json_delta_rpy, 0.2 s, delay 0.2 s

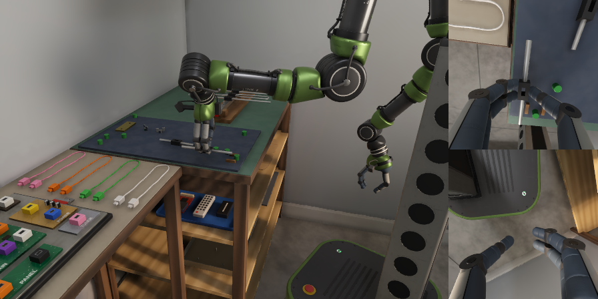R 103 -221 554, 12 0 -99, 99 0 12, 30, tips 0 -24 146, 12 23 147, -12 23 147. L 407 399 855, 0 0 -100, 40 -92 0, 13, tips 0 16 145, 12 -14 146, -12 -14 147. Base. Camera -200 1045 1260, 58 -69 -42, -77 -64 0

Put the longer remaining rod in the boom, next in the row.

{"left": {"position": {"x": -0.7, "y": 0.0, "z": 16.1}, "grip": 0.00}}
